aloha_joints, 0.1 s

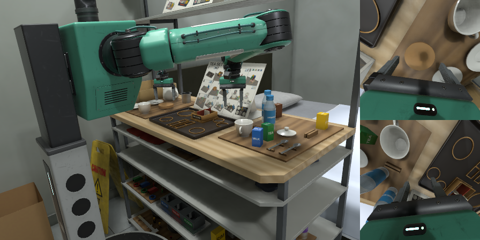R joints 97 41 -108 104 92 -75 25, 577 -188 119, 0 0 -100, -61 80 0, 58. L joints 73 58 -83 98 -100 83 -113, 589 362 71, 0 0 -100, -45 89 0, 110. Torso joints 688. Base. Camera -306 -942 427, 58 76 -30, 78 -63 -8
[1.274, 1.019, -1.446, 1.709, -1.745, 1.456, -1.981, 1.00, 1.693, 0.707, -1.887, 1.808, 1.599, -1.315, 0.433, 0.53, 0.688, 0.000, 0.000, 0.000]

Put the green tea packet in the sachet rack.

[1.274, 1.019, -1.446, 1.709, -1.746, 1.457, -1.980, 1.00, 1.708, 0.811, -1.899, 1.841, 1.600, -1.324, 0.203, 0.53, 0.688, 0.000, 0.000, 0.000]
